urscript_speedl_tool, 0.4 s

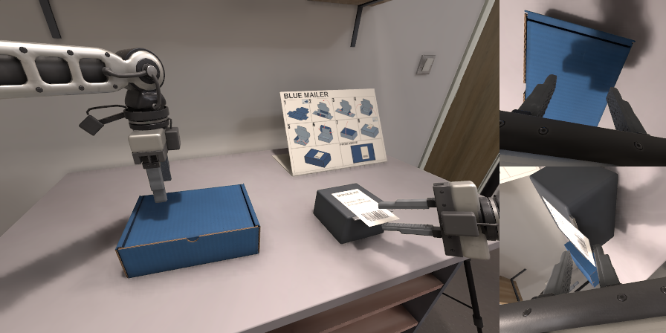R 267 260 311, -72 42 55, 14 87 -48, 30. L -175 215 353, 0 100 0, -24 0 97, 70. Base. Camera 348, 0 44 90, 100 0 0

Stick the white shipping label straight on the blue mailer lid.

speedl(in_tool([0.001, -0.001, 0.001, 0.00, 0.00, 0.00]), a=5) # right
rq_move(254) # right
speedl(in_tool([0.000, 0.000, 0.000, 0.00, 0.00, 0.00]), a=5) # left
rq_move(92) # left
set_base([0.000, 0.000, 0.000])
